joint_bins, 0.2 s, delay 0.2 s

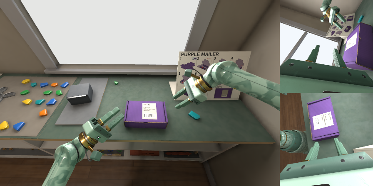R joints 74 56 -70 104 124 -79 -24, 485 -180 941, 2 57 -82, 100 -4 0, 50. L joints -14 14 -9 129 109 -38 -159, 394 84 974, 64 -74 21, 9 -20 -98, 45. Torso joints 301. Base. Head 0 46. Camera 161 0 1337, 69 0 -72, 0 -100 0

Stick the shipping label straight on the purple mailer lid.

128 128 128 128 128 128 128 116 128 128 128 128 128 128 128 105 128 128 128 128 128 128
